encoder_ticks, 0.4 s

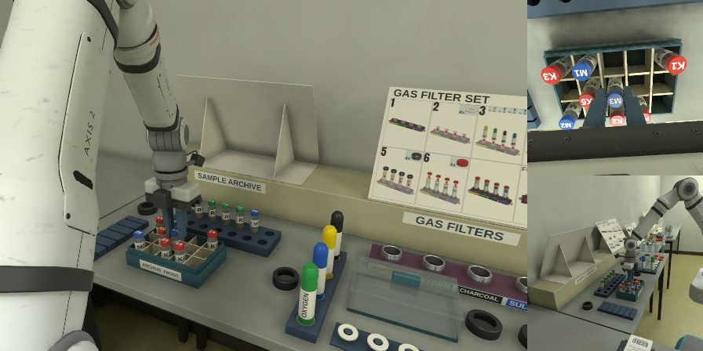R joints -38 33 107 0 40 25, 468 319 79, 0 0 -100, 23 -97 0, 21. Torso joints 524. Camera 42 -227 486, 75 54 -37, 60 -80 3
1615,2421,3263,2047,2506,2334,21,524

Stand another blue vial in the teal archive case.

1614,2426,3266,2047,2497,2335,36,524
